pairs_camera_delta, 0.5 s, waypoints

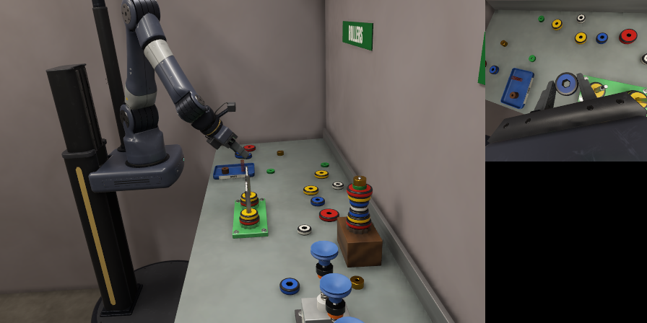R -6 -31 1214, 64 56 53, 45 28 -84, 44. Base. Camera 580, -9 -93 -36

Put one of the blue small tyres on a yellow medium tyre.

position x=+11 y=+15 z=-69 rotation rx=+0.3 ry=+7.2 rz=+2.8 grip=-8 | base forward=+0 left=+0 turn_left=+0.0
